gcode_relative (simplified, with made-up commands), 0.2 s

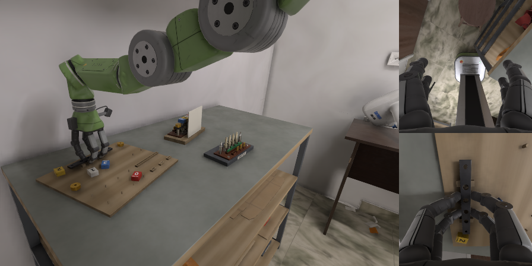R 602 -431 25, 0 0 -100, -96 28 0, 14, tips 18 -14 148, 18 16 148, -18 16 148, -18 -15 148. L 452 79 190, 0 0 -100, 0 -100 0, 126, tips 18 74 147, 18 -74 147, -18 -74 147, -18 74 147. Base. Camera 190 102 357, 13 -92 -37, -99 -16 6

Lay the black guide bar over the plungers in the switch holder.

T1 G91 G1 X0.0 Y0.0 Z0.0 A0.0 B0.0 C0.0 S0.0
T1 M100 (thumb) 0.0 10.3 -5.4
T1 M100 (index) 0.0 -16.2 -7.2
T1 M100 (middle) 0.0 -16.2 -7.3
T1 M100 (ring) 0.0 15.5 -7.3
